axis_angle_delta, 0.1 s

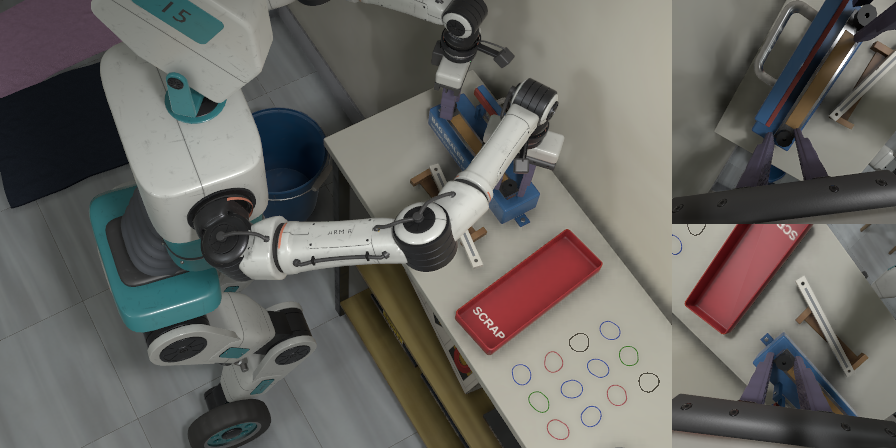R 572 -225 84, 0 0 -100, -74 67 0, 35. L 545 -19 83, 0 0 -100, -67 -74 0, 34. Base. Camera -54 -970 1620, 17 45 -88, 93 -37 -1

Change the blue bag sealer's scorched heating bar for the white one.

right position: 0.0 0.0 0.0; gripper: 0.0
left rotation: -0.14 0.05 0.99 0.1; gripper: 0.0
base: 0.0 0.0 0.0
